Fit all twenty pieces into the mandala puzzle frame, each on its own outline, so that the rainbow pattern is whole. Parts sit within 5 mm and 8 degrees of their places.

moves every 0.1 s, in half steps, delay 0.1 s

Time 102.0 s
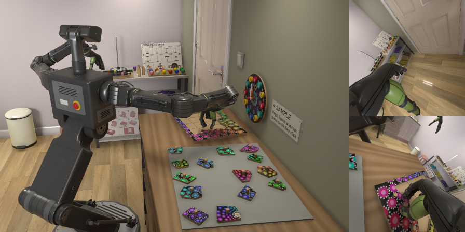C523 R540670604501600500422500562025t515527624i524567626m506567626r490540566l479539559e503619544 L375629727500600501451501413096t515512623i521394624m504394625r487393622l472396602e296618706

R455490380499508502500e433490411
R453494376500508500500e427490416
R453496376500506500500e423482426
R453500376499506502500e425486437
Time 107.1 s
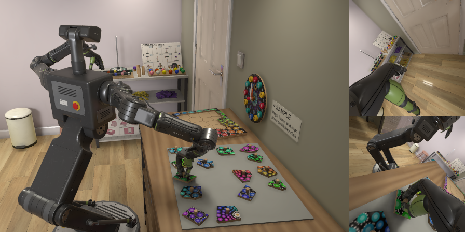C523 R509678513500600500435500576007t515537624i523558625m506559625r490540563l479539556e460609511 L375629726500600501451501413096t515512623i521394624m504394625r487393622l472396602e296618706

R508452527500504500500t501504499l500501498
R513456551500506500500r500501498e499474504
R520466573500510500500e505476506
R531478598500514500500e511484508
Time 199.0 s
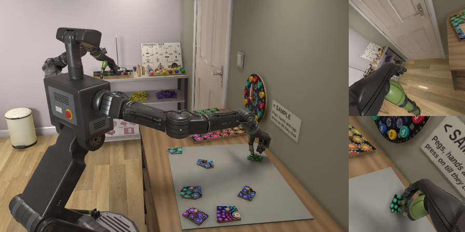C523 R591677553500600500587500550025t515527625i524567626m506567626r490540566l479539559e502623509 L400629700500600501436501423096t515512623i521394624m504394625r487393622l472396602e318618694

R497508500
R497500500
hold
hold
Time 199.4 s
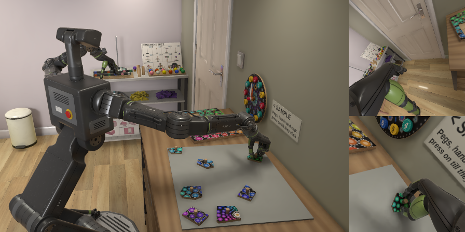C523 R591680553500600500587500550025t515527625i524567626m506567626r490540566l479539559e502624510 L400629700500600501436501423096t515512623i521394624m504394625r487393622l472396602e318618694

Rt500505500i500493500m500495500
hold
Rt500505500i500493500m500494500
Rt500505500i500494500m500494500
Rt500505500m500495500
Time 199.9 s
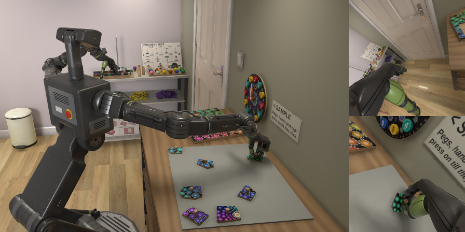C523 R591680553500600500587500550011t515533625i524559626m506560626r490540566l479539559e502624510 L400629700500600501436501423096t515512623i521394624m504394625r487393622l472396602e318618694

Rt500501499i499497499m500499499
Rt501505498i499496498m500497498r500500499l500500499
Rt501506498r500500497l500500497
R497490500t501505499i500497499
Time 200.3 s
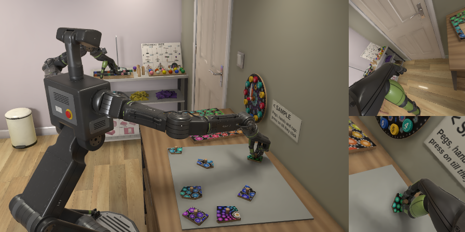C523 R591680552500600500587500550007t515535624i524556625m506557625r490540565l479539559e502624510 L400629700500600501436501423096t515512623i521394624m504394625r487393622l472396602e318618694

R497480500t500504499r500500497l501500497
R495466507m500499500r500501498l500501498
R491456516500496500500i499498500r500501498
R483454535500490500500
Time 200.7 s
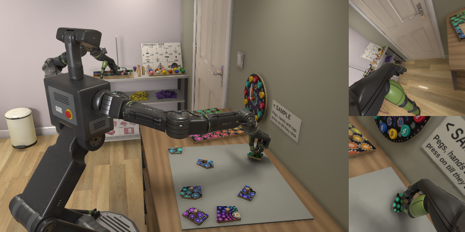C523 R591674554500600500586500551006t515535624i524556625m506558625r490541561l479540555e502623509 L400629700500600501436501423096t515512623i521394624m504394625r487393622l472396602e318618694

R475460556500486500500m500498499
R467472582500480500500
R459482603500474500500
R453490616500472500500
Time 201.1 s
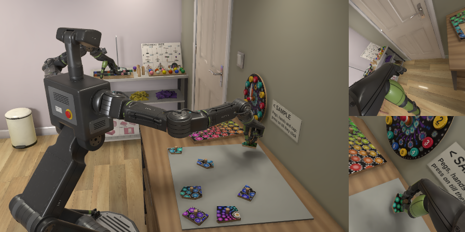C523 R584668570500600500578500563006t515535624i524556626m506557625r490541561l478540555e504623512 L400629700500600501436501423096t515512623i521394624m504394625r487393622l472396602e318618694

R450496619500470500500
R450496619500470500500
R450496619500470500500
R449498618500470500500e521508557
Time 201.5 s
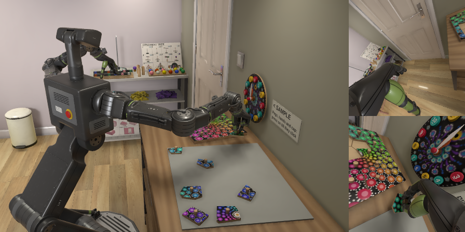C523 R574668596500600500562500579006t515535624i524556626m506557625r490541561l478540555e508626522 L400629700500600501436501423096t515512623i521394624m504394625r487393622l472396602e318618694

R451498617502470501500e521504564
R451496617502470501500
R450496619501470498500
R450498616501472498500
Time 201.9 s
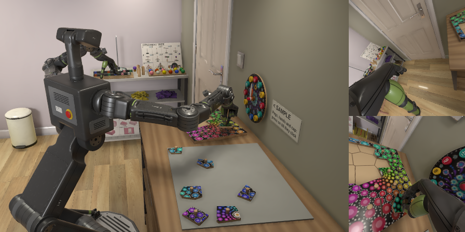C523 R563668622500600500543500590006t515535624i524556626m506557625r490541561l478540555e512628537 L400629701500600501436501423096t515512623i521394624m504394625r487393622l472396602e318618694

R450498616500472500500
R453498616500470500500
R454498610501472498500
R459500596501476498500
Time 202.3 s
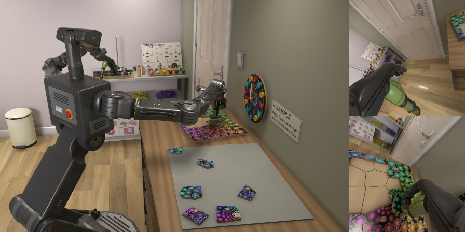C523 R554668643500600500525501597006t515535624i524556626m506557625r490541561l478540555e513629552 L400629701500600501436501423096t515512623i521394624m504394625r487393622l472396602e318618694

R467504577502480501500
R476510554502486501500
R484518533501492498500e495498535
R491522516501496498500e496504517
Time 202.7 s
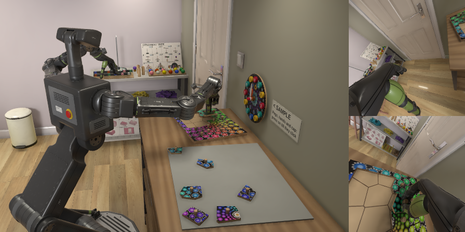C523 R548670659500600500512500599006t515535624i524556626m506557625r490541561l478540555e511630569 L400629701500600501436501423096t515512623i521394624m504394625r487393622l472396602e318618694

R497522505
R498520499
R500508497500500500500
hold
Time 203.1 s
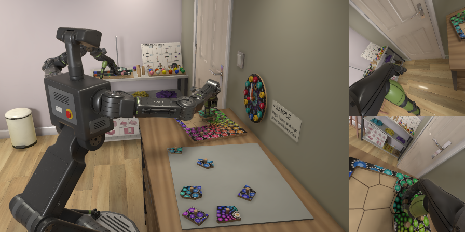C523 R547675660500600500511500599006t515535624i524556626m506557625r490541561l478540555e510632570 L400629701500600501436501423096t515512623i521394624m504394625r487393622l472396602e318618694

hold
Rt500502500i500498499m500497499
hold
hold
R501498496
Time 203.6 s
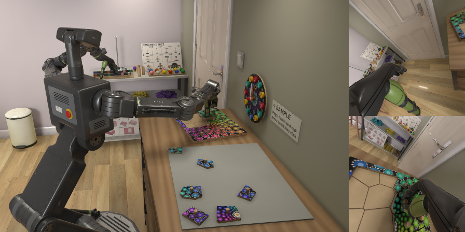C523 R547675660500600500511500599007t515534624i524555625m507557625r490541561l478540555e510632570 L400629701500600501436501423096t515512623i521394624m504394625r487393622l472396602e318618694

Rt501504499i500499500
hold
hold
hold
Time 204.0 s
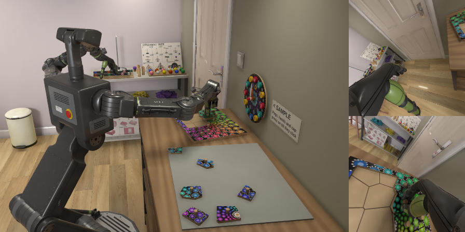C523 R547675660500600500511500599007t515534624i524556626m507557625r490541561l478540555e510632570 L400629701500600501436501423096t515512623i521394624m504394625r487393622l472396602e318618694

hold
hold
R498500499500498500500
R496502499500494500500
R496506499
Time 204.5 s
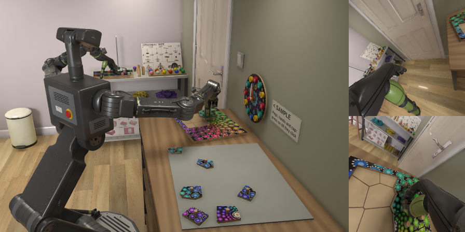C523 R547676660500600500509500600007t515534624i524556626m507557625r490541561l478540555e510632571 L400629701500600501436501423096t515512623i521394624m504394625r487393622l472396602e318618694

R497508498
R498510499
R500508500
R504506501
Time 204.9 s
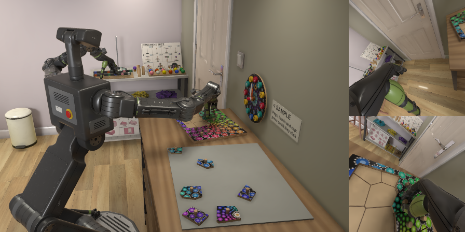C523 R547678660500600500508500600007t515534624i524556626m507557625r490541561l478540555e510633571 L400629701500600501436501423096t515512623i521394624m504394625r487393622l472396602e318618694

R506502502
R505500503
R503498502
R501500498
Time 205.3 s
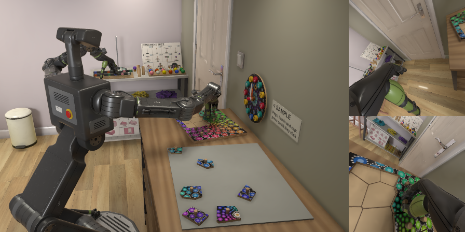C523 R548679661500600500508500600007t515534624i524556626m507556625r490541561l478540555e509634573 L400629701500600501436501423096t515512623i521394624m504394625r487393622l472396602e318618694

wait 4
Rt500502500i500499500m500499500
Rt500499500i499500500m500500501
Rt500498500i500502500m500502500
Rt500496500i500505500m500504500
Rt500491500i501513500m500510500r500500501l500500501
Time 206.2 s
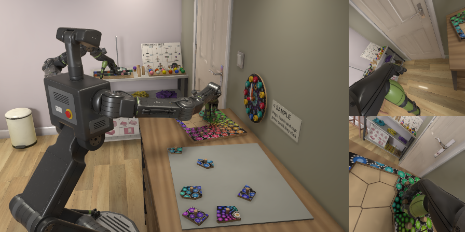C523 R548679661500600500508500600009t515533625i524556626m507557625r490541561l478540555e509634573 L400629701500600500436501423096t515512623i521394624m504394625r487393622l472396602e318618694

R498498499t500494500i500510500r500500502l500500502
R498498499i499506500
Ri499500500r500500502l500500502
Rr500500502
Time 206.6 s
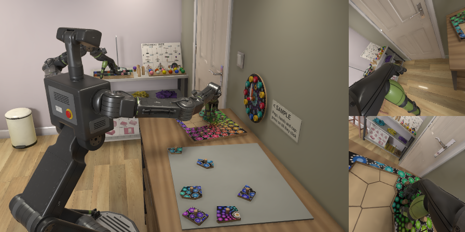C523 R548679661500600500508500600026t515526625i524568626m507566625r490541563l478540557e509634573 L400629701500600500436501423096t515512623i521394624m504394625r487393622l472396602e318618694

Rt500501500r500500502l500500502
R498492499r500500502
R498482499l501500501
R496470492l501499501
R491460481
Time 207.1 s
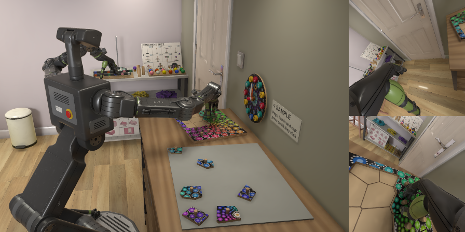C523 R548677661500600500508500600025t515527625i524567626m507567625r490541566l478540559e510633572 L400629701500600501436501423096t515512623i521394624m504394625r487393622l472396602e318618694

R483458466
R470464445500498500500
R458476421e513496402
R448486400499498502500e507494380
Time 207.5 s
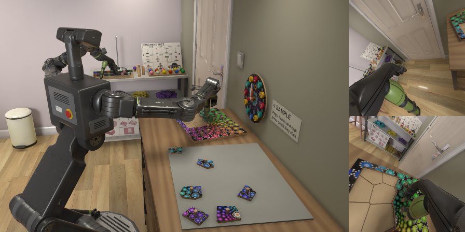C523 R544669652501600500507500600025t515527625i524567626m507567625r490541566l479539560e513631557 L400629701500600500436501423096t515512623i521394624m504394625r487393622l472396602e318618694

R440492387499496502500e496494370
R438496383e487488373
R437498385500496503500
R437500385
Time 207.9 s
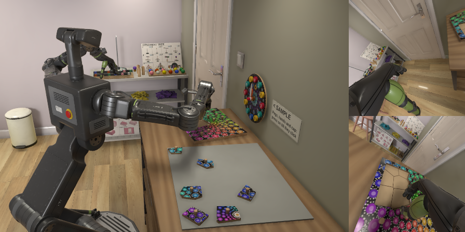C523 R533668632501600500506500600025t515527625i524567626m507567625r490541566l479539560e512629536 L400629700500600500436501423096t515512623i521394624m504394625r487393622l472396602e318618694

R439496386499496502500
R437498385
R437498385499496502500
R438498383
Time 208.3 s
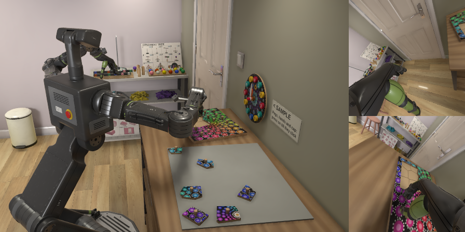C523 R518668604501600500503500600025t515527625i524567626m507567625r490541566l479539560e498621504 L400629700500600500436501423096t515512623i521394624m504394625r487393622l472396602e319618694

R440498387500498503500
R441498392502496501500
R449500405e405460433
R459500422e416478448
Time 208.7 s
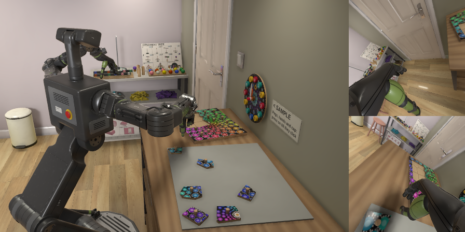C523 R507668583501600500501500600025t515527625i524567626m507567625r490541566l479539560e483611489 L400629700500600501436501423096t515512623i521394624m504394625r487393622l472396602e319618694

R472502446e438486466
R483506466499498502500
R491508481
R497506493
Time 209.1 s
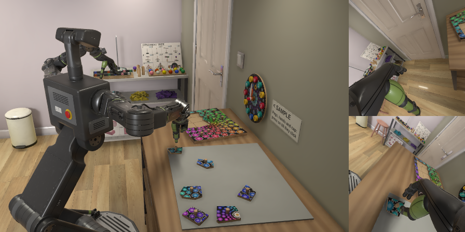C523 R500669569500600500500500600025t515527625i524567626m507567625r490541566l479539560e468607480 L400629700500600501436501423096t515512623i521394624m504394625r487393622l472396602e318618694

R500506500
hold
hold
R500498500
